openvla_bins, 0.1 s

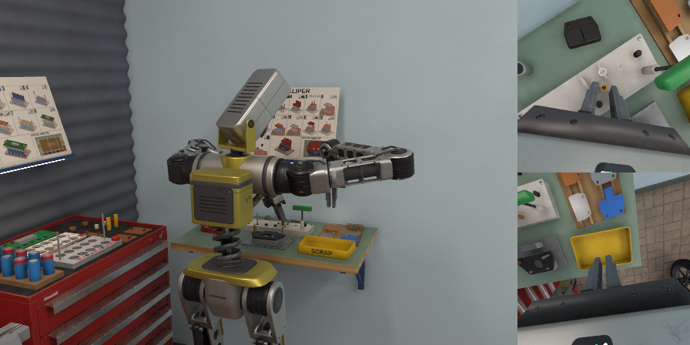R 264 114 1800, 6 95 32, 93 6 -37, 9. L 97 191 2066, 36 88 32, 39 17 -91, 22. Base. Camera 651, -1 -98 -20

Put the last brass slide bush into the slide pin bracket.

128 128 128 128 128 128 21 129 130 129 128 128 128 50 128 128 128
